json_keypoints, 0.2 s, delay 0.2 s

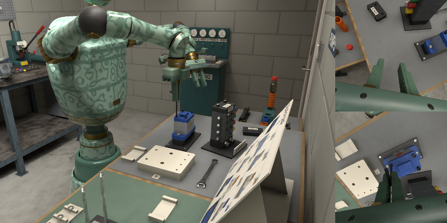R 514 -110 193, 0 0 -100, 21 98 0, 5. L 516 173 176, 48 -32 -82, -54 -84 0, 30. Base. Camera 908 -1000 506, -41 84 -35, 90 43 0
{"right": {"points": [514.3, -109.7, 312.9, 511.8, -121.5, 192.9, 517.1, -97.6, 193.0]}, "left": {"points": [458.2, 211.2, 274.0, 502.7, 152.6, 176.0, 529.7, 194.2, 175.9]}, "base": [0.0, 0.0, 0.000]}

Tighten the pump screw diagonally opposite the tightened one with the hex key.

{"right": {"points": [517.9, -103.1, 321.0, 523.1, -111.4, 201.0, 514.5, -93.4, 201.0]}, "left": {"points": [457.9, 211.3, 274.1, 502.4, 152.6, 176.1, 529.4, 194.3, 176.0]}, "base": [-0.1, -0.1, 0.001]}
